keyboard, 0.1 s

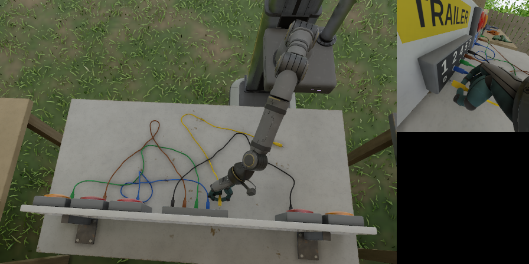R 37 1064 117, -3 83 -56, -100 0 6, 3, tips 15 27 90, 15 47 91, 6 38 52. Base. Camera 1120, -3 94 34, 100 4 0

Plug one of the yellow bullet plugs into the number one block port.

> s3 x3
